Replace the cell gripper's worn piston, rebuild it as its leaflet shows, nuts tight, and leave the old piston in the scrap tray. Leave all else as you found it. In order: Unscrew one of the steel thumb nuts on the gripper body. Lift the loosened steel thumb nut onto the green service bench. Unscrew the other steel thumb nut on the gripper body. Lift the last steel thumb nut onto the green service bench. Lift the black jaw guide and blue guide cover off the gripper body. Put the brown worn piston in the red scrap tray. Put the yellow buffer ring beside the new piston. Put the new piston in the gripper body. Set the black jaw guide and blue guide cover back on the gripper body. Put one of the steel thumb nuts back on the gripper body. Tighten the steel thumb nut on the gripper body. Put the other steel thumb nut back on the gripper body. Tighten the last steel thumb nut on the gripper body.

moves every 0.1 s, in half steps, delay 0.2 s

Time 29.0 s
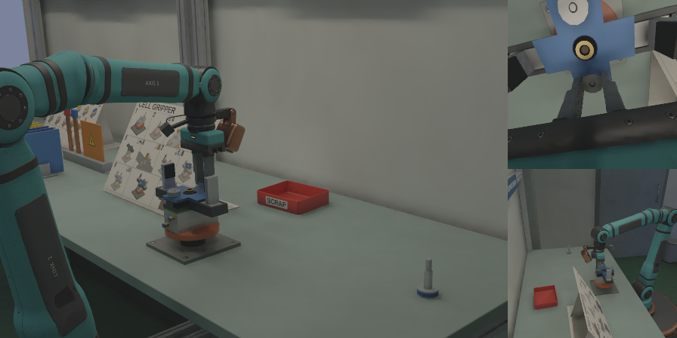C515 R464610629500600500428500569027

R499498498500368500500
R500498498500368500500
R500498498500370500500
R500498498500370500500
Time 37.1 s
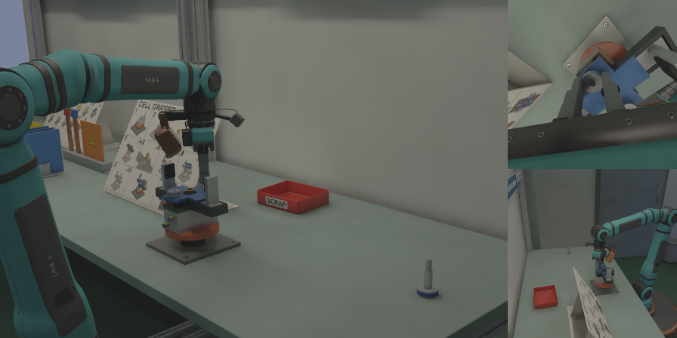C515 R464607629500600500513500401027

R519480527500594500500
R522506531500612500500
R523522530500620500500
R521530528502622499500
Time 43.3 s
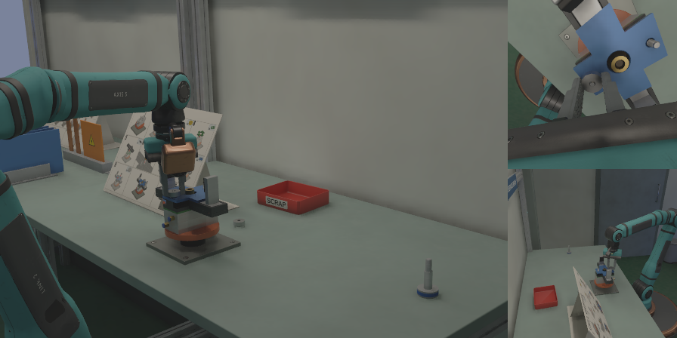C515 R448610615500600500595500531027

R498498499500366500500
R499498499500364500500
R499498498500364500500
R499498498500364500500
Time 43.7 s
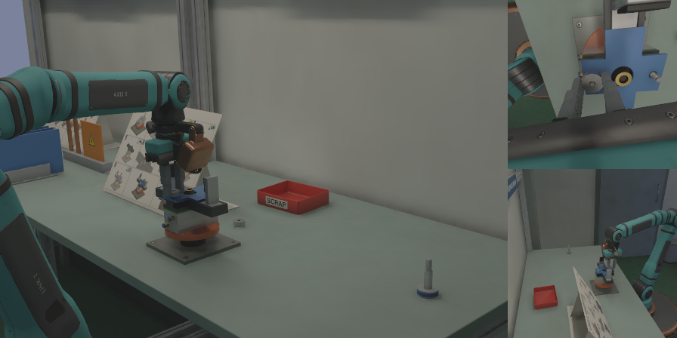C515 R448610615500600500566500575027

R498498498500364500500
R498498498500364500500
R498498498500364500500
R499498497500364500500
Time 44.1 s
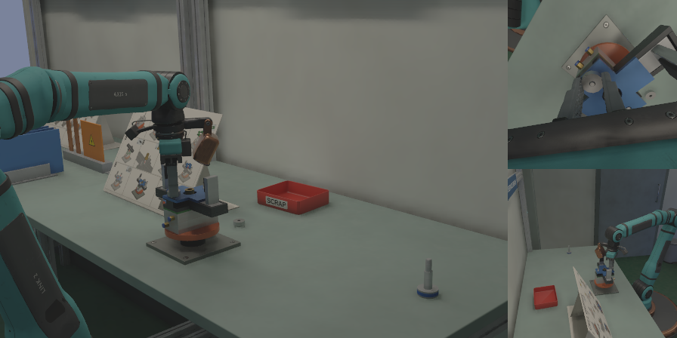C515 R448610615500600500478500598027

R498498499500364500500
R499498499500366500500
R499498498500366500500
R499498498500364500500
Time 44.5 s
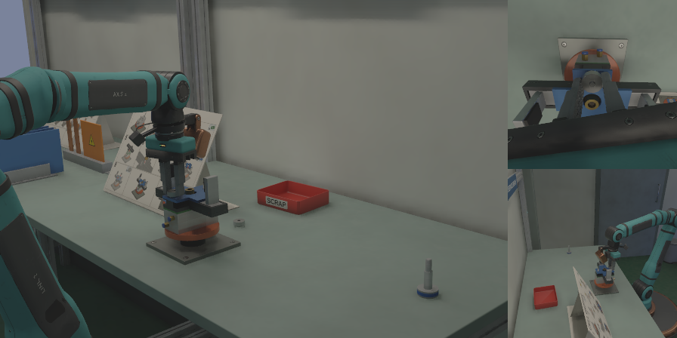C515 R448610615500600500413500550027

R500498498500364500500
R500498498500364500500
R499498497500364500500
R499498497500364500500
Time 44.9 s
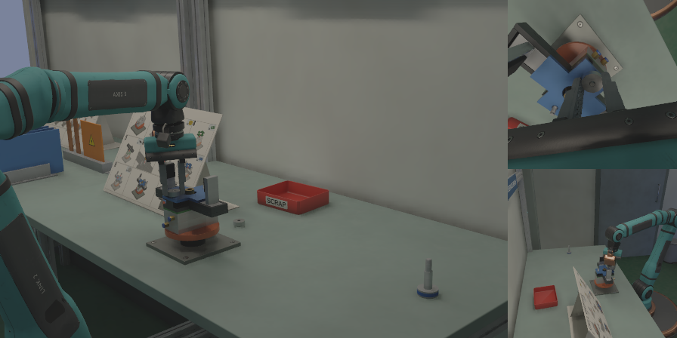C515 R448610615500600500405500469027

R500498497500364500500
R499498498500364500500
R499498498500364500500
R500498498500364500500
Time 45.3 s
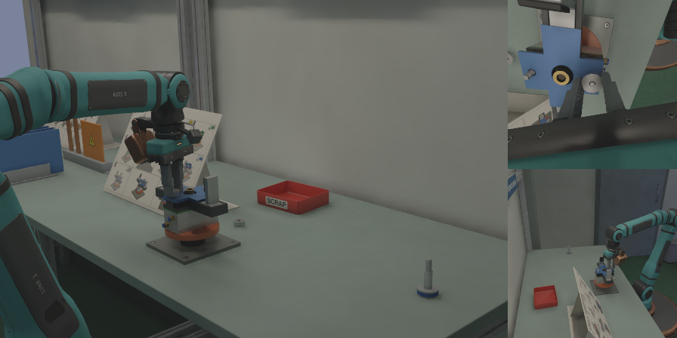C515 R448610615500600500459500409027

R500498498500364500500
R500498498500368500500
R500500500500402500500
R500500500500446500500
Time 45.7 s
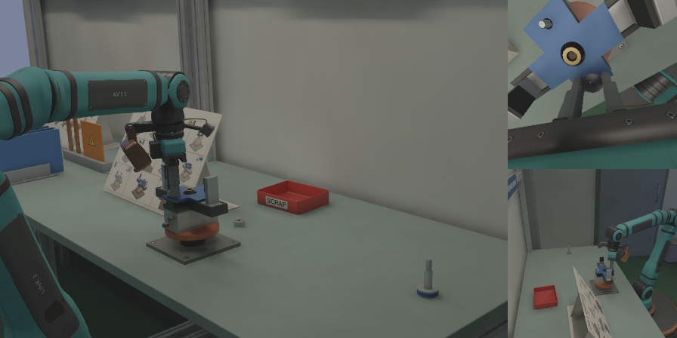C515 R448610615500600500540500408027

hold
hold
hold
R499500498500502500510
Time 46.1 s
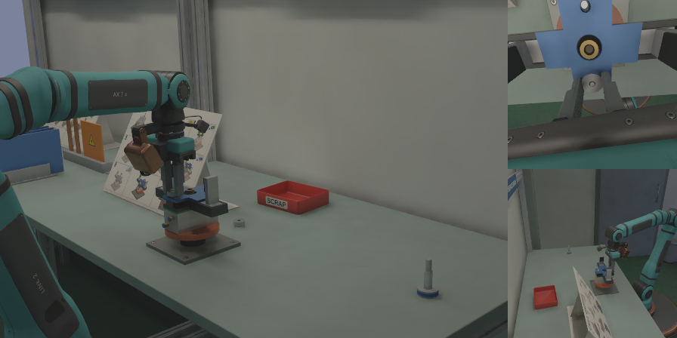C515 R448610615500600500575500434027

R499500498500502500507
hold
R500498500
R500498500500502500500
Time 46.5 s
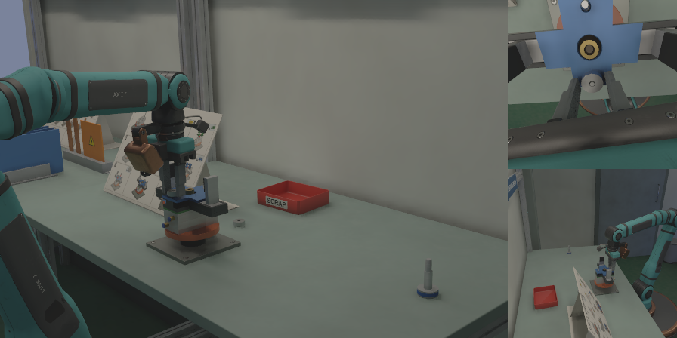C515 R448610615500600500575500434034

R500498500499536499500
R499498499499580499500
R499498499501614499500
R498498499501626498500
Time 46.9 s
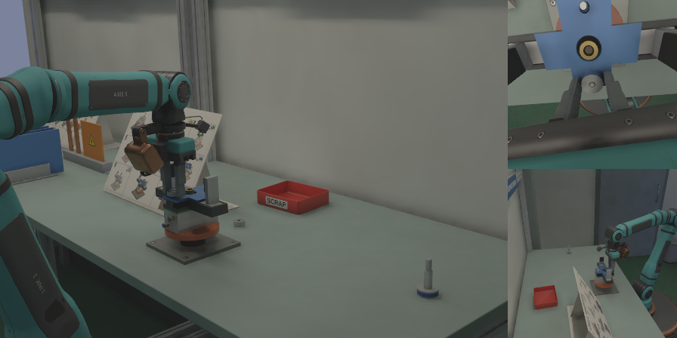C515 R448610615500600500571500430034

R498498499500630500500
R498498499500630500500
R498498498500632500500
R498498498502630500500
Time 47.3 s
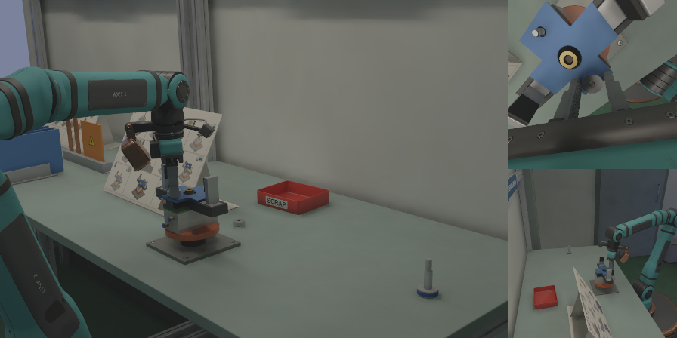C515 R448610615500600500507500400034

R499498498502630499500
R499498498502630499500
R499498499500632500500
R498498499500632500500
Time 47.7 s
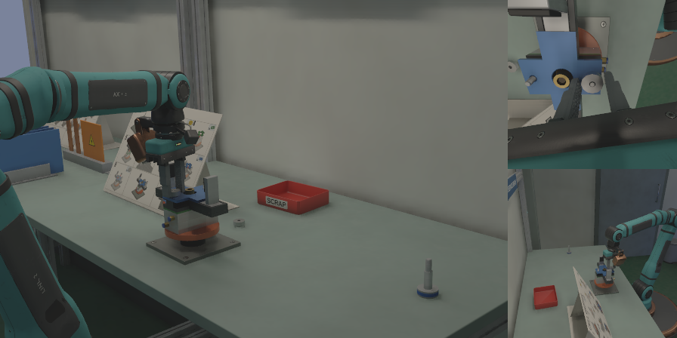C515 R448610615500600500433500426034

R498498499500630500500
R498498500500630500500
R498498500500630500500
R498500500500630500500
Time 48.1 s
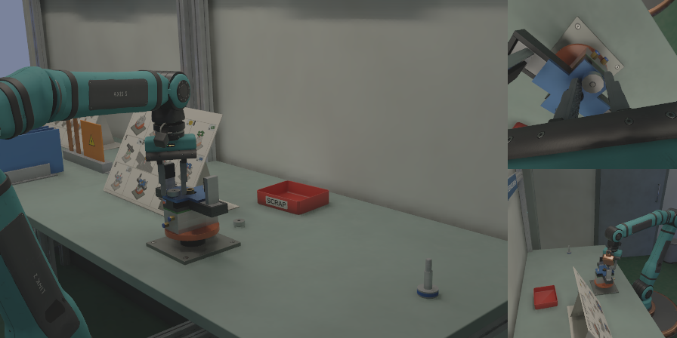C515 R448610615500600499400500497034

R499500498499630498500
R499498498499630498500
R499498499501632499500
R498498499501632498500
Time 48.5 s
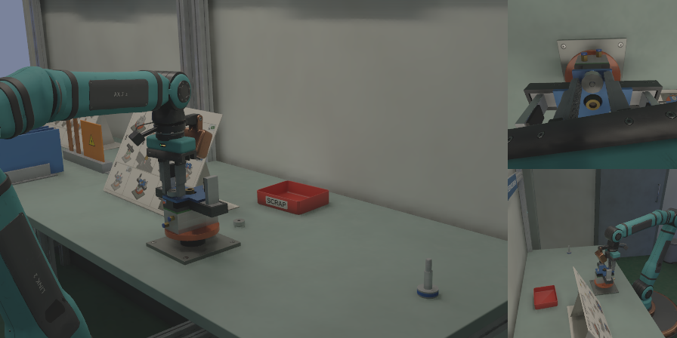C515 R448610615499600500422500562034

R498498499500630500500
R498498500500630500500
R498498500500630500500
R500498498500630500500
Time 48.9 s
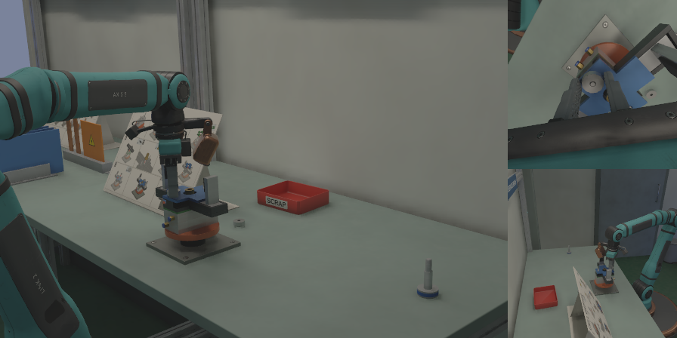C515 R448610615500600500491500600034

R499498498498630501500
R500500500498632501500
R499500501500632500500
R498498499500608500500
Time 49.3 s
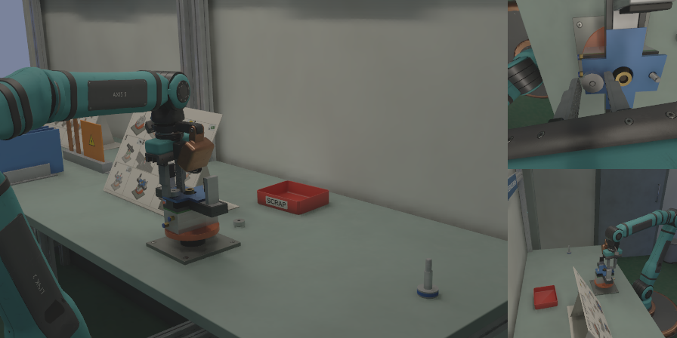C515 R448610615500600500572500569034

R498498499500566500500
R498498498500530500466
hold
hold
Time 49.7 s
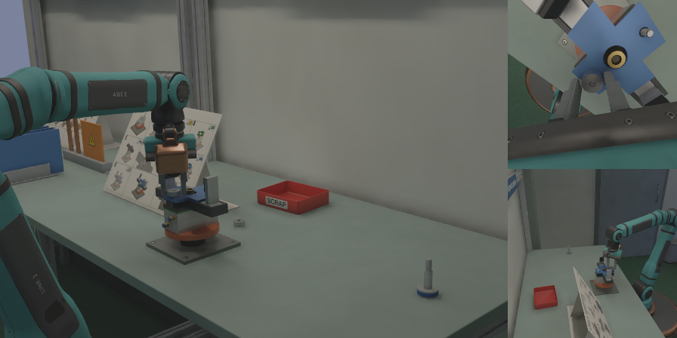C515 R448610615500600500600500510034

hold
R498498498500474500500
R498498498500432500500
R498498498500394500500
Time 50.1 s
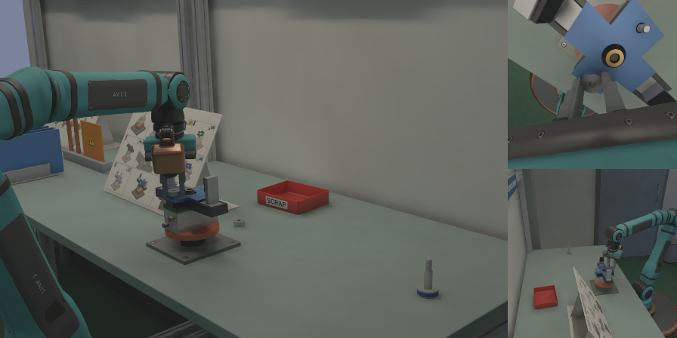C515 R448610615500600500600500506027

R498498498500376500500
R498498499500370500500
R498498499500368500500
R499498499500368500500
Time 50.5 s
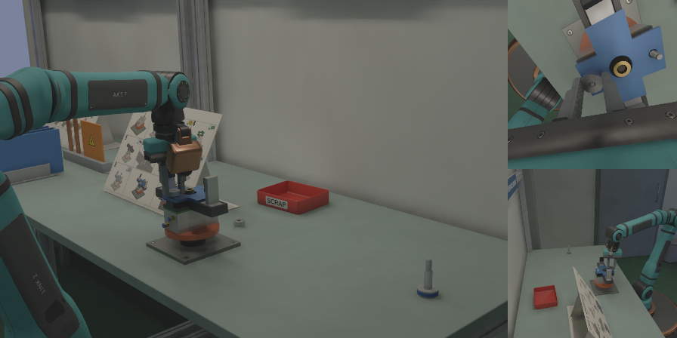C515 R448610615500600500584500555027

R499498498500368500500
R499498498500370500500
R500498498500370500500
R500498498500370500500
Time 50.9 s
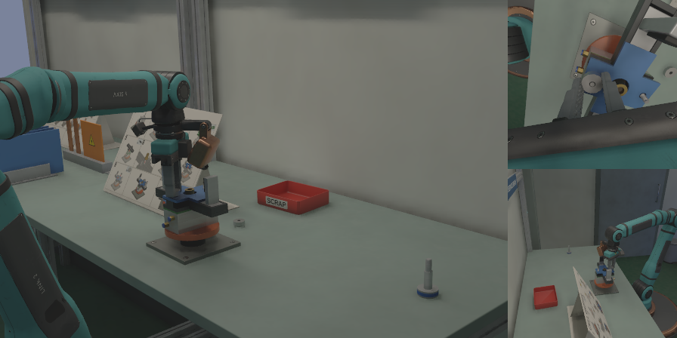C515 R448610615500600500518500598027

R498498498500368500500
R498498499500368500500
R498498499500368500500
R499498499500368500500
